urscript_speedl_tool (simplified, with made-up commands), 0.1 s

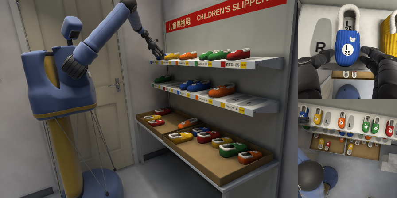R 103 70 1880, 49 85 21, 42 -1 -91, 72, tips 0 -48 176, 15 47 178, -15 47 177. Base. Camera 729, -2 26 97, 100 9 0

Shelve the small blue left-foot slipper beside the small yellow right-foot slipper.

speedl(in_tool([-0.176, -0.001, -0.136, 0.00, 0.00, 0.00]), a=5)
rq_move(134)
set_thumb([0.000, 0.000, 0.000])
set_index([0.000, 0.000, 0.000])
set_middle([0.000, 0.000, 0.000])
set_base([0.000, 0.000, 0.00])
